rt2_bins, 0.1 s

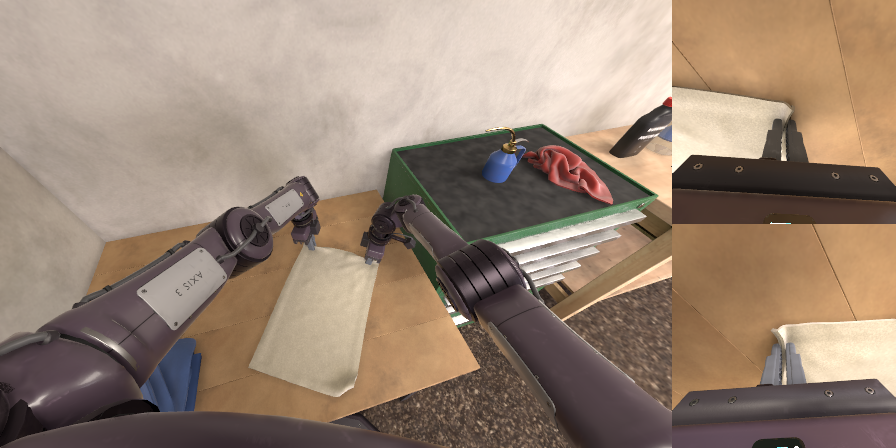R 612 -24 796, 1 13 -99, -100 10 0, 5. L 639 172 796, -2 -16 -99, 100 -10 0, 5. Base. Head 9 49. Camera 132 12 1508, 65 10 -75, 15 -99 0

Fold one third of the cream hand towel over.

0 128 128 130 128 128 128 255 127 129 130 128 128 128 255 128 128 128 128 128
